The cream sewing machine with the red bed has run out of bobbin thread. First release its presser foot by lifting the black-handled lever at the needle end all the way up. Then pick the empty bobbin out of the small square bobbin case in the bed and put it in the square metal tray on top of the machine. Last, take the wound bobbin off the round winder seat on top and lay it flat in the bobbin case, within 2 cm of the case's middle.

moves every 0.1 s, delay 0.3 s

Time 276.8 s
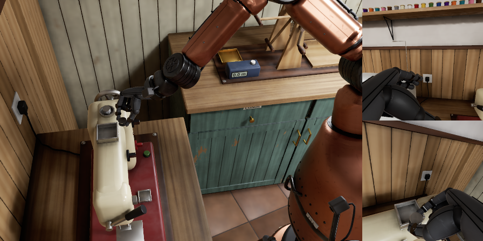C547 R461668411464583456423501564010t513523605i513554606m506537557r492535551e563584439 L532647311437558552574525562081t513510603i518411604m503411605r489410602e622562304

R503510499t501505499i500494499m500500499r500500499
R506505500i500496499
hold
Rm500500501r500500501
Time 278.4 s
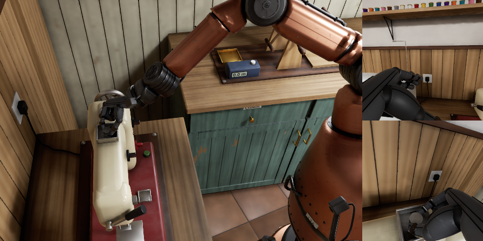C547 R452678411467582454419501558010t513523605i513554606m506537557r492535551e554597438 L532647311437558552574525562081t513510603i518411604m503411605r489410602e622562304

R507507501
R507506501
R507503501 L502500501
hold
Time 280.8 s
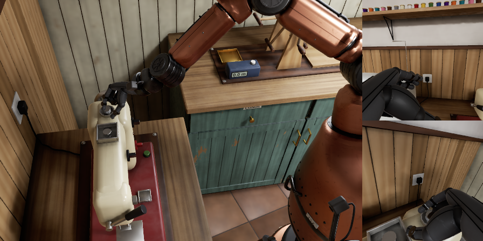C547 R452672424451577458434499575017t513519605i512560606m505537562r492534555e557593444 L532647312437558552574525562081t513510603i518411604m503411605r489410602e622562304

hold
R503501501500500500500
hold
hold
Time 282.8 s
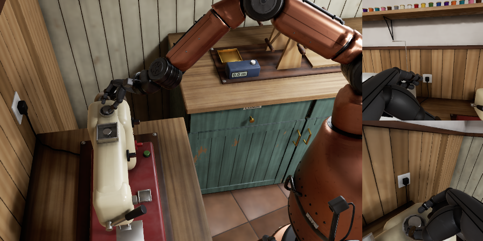C547 R449677434443573462444499583017t512519605i513560606m505537562r492534555e555599447 L532647311437558552574525562081t513510603i518411604m503411605r489410602e622562304

hold
hold
hold
R505502501t500505500i500494500
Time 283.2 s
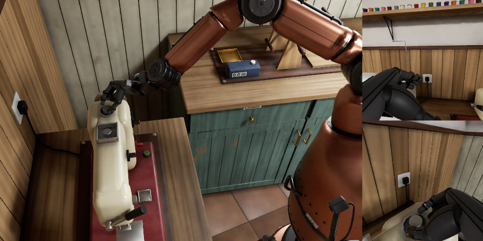C547 R448679434443573462444499583017t512519605i513560606m505537562r492534555e554601447 L532647311437558552574525562081t513510603i518411604m503411605r489410602e622562304

R504503501
Rt500505500i500493500
Rt500505500
R505502501t500503499i500496499
Rt501507498i501492497m500500498r500500498
Rm500500497
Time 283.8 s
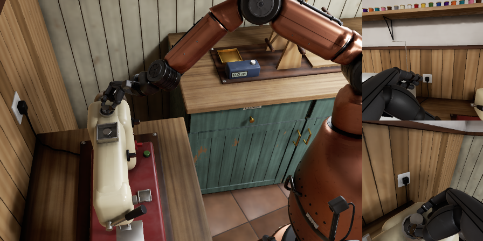C547 R448679434443573462444499583011t513523605i513555606m505537562r492534555e554601447 L532647311437558552574525562081t513510603i518411604m503411605r489410602e622562304

Rt500508498i501491498r500500497
Rm500500497
Rr500500498
R504501501m500500497r500500498
R504496501
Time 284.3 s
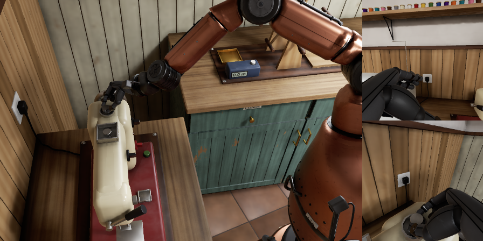C547 R448679434443573462444499583009t513523604i513554606m505537559r492534553e554601447 L532647311437558552574525562081t513510603i518411604m503411605r489410602e622562304

R506488500t501508498m500500498r500500498
R511478497
R518474492500499499500m500500498r500501498
R530483484500497499500
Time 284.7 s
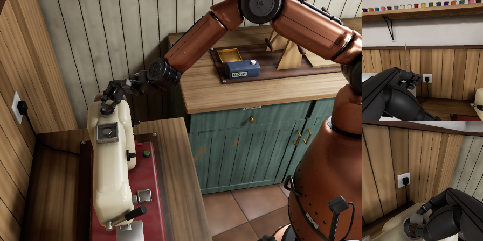C547 R448678434443573462444499583009t512523604i513553606m505537556r492534550e554601447 L532647311437558552574525562081t513510603i518411604m503411605r489410602e622562304

R541496475500497500500
R547504472500497500500e504495502
R547507470500497500500
R545511471500496500500
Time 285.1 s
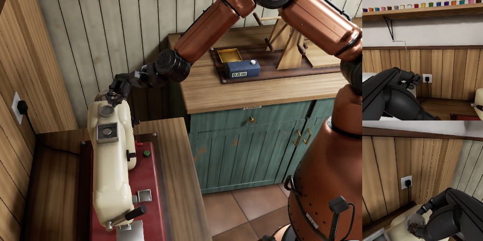C547 R456669429444573461442500581009t512523604i513554606m505537554r492535548e560591446 L532647311437558552574525562081t513510603i518411604m503411605r489410602e622562304

R541517471500496500500
R534530474500495500500
R525541476500493500500
R514549483500493500500
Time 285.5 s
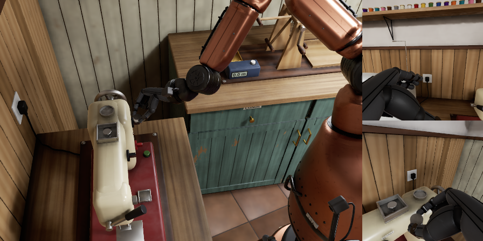C547 R475672416446573458438499578009t512523604i513554606m505537554r492535548e565585448 L532647311437558552574525562081t513510603i518411604m503411605r489410602e622562304

R506553487500493500500
R502554490500493500500
R501554491500494500500
R499552491500494500500
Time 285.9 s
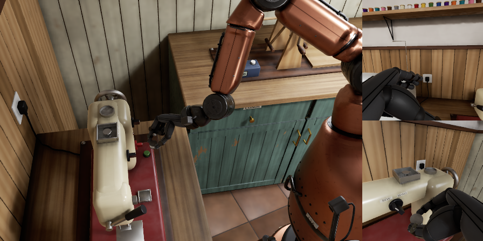C547 R484690406450573453431499572009t512523604i513554606m505537554r492535548e558594447 L532647311437558552574525562081t513510603i518411604m503411605r489410602e622562304

R496551491500494500500
R489546493500494500500
R484541494500495500500
R483537497500496500500
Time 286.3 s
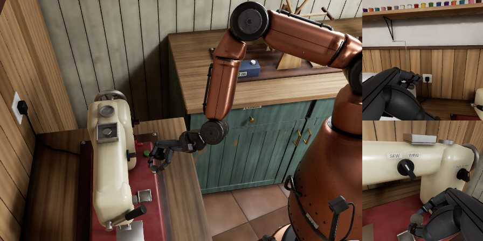C547 R483713401455573448424500565009t512523604i513554606m505537554r492535548e550614446 L532647311437558552574525562081t513510603i518411604m503411605r489410602e622562304

R485534498500497500500
R492526500
R498517500
R501508501
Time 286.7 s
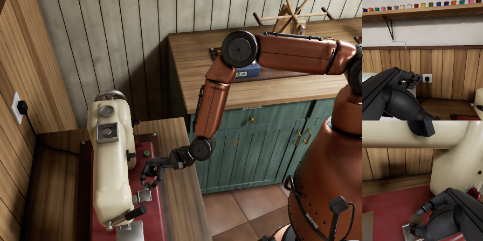C547 R476730399459573445419500559009t512523604i513554606m505537554r492535548e546632444 L532647311437558552574525562081t513510603i518411604m503411605r489410602e622562304

hold
hold
R502500500
hold
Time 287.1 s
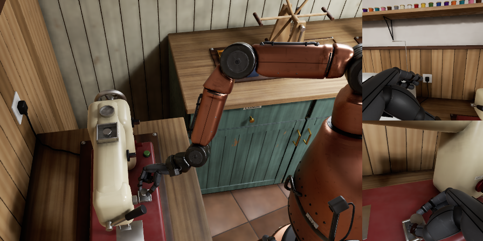C547 R474737398460573445419500559009t512523604i513554606m505537554r492535548e546640442 L532647311437558552574525562081t513510603i518411604m503411605r489410602e622562304

R502502500
R502504500
R502505500
R502504501
R502504501
R502504500
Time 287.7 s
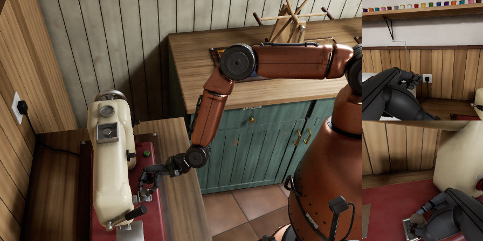C547 R474738398460573445419500559009t512523604i513554606m505537554r492535548e546641442 L532647311437558552574525562081t513510603i518411604m503411605r489410602e622562304

R503504500
R502504500
R502504501
R502503501
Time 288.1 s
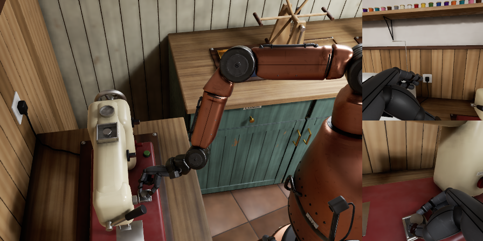C547 R474740398460573445419500559009t512523604i513554606m505537554r492535548e546643441 L532647311437558552574525562081t513510603i518411604m503411605r489410602e622562304

R502499500 L502500501
R502499500
hold
hold
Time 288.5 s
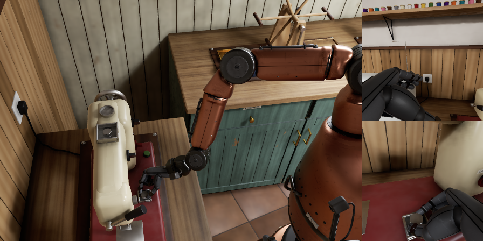C547 R474741398459573445419500559009t513523604i513553606m505537554r492535548e546644441 L533647311437558552574525562081t513510603i518411604m503411605r489410602e622562304

hold
hold
R502501501t500506499i501493498
Rt500502500i500498500
Rt500499500i500501500
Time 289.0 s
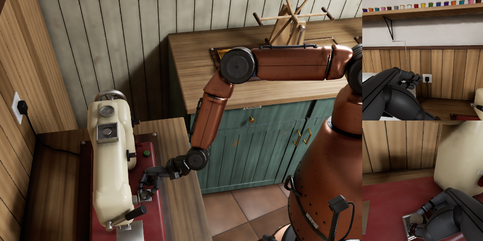C547 R475740398460573445419500559009t513523604i513553606m505537554r492535548e546644441 L532647312437558552574525562081t513510603i518411604m503411605r489410602e622562304

R502498501t500497500i500503500
R502493500t500495500i500505500
R504485500t500484500i500518499m500499504r500499503
R513476500t500474500i500527499m500500504r500499505
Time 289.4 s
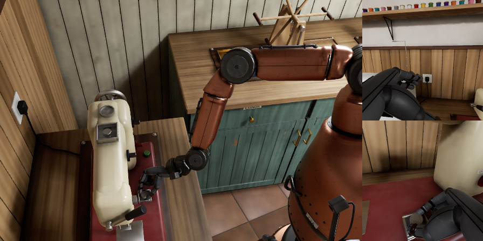C547 R475740398460573445419500559012t513522605i513555606m505537554r492535548e546644441 L533647312437558552574525562081t513510603i518411604m503411605r489410602e622562304

R525470500t500474499i500528498m500500505
R537468499t500482498m500500505r500500504
R545470499
R546473500r500500502
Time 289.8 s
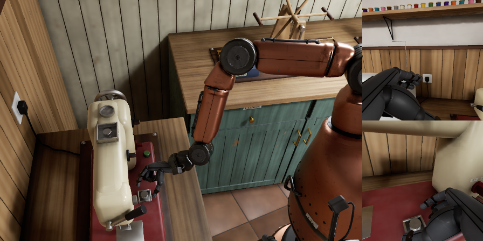C547 R478732398460573445419500559043t512502606i512577606m505537558r492534552e546637443 L532647312437558552574525562081t513510603i518411604m503411605r489410602e622562304

R541477500
R530484499
R519490499
R510496500
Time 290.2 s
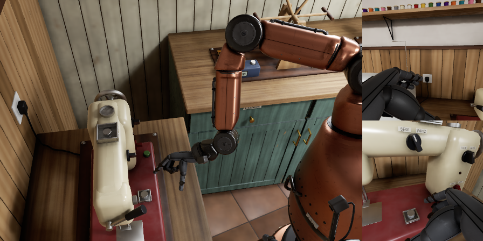C547 R496719398459573445419500559060t512490603i512589604m505536562r492534555e548623447 L533647312437558552574525562081t513510603i518411604m503411605r489410602e622562304

hold
R502501500
hold
hold
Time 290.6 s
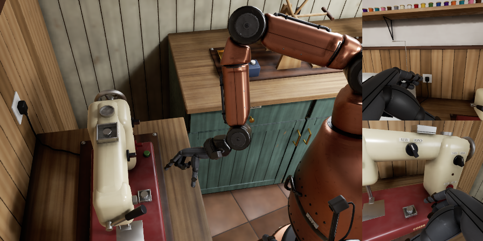C547 R502715398459573445419500559061t512489603i512589604m505536562r492534555e549618449 L532647312437558552574525562081t513510603i518411604m503411605r489410602e622562304

hold
hold
hold
hold
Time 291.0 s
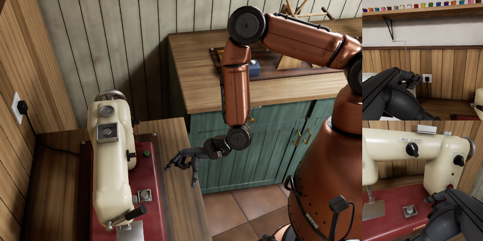C547 R502715397460573445419500559061t512489603i512589604m505536562r492534555e549618449 L532647312437558552574525562081t513510603i518411604m503411605r489410602e622562304

hold
hold
hold
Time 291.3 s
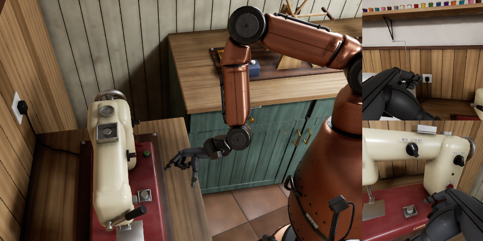C547 R502715397460573445419500559061t512489603i512589604m505536562r492534555e549618449 L532647312437558552574525562081t513510603i518411604m503411605r489410602e622562304

hold
hold
hold
hold
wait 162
done
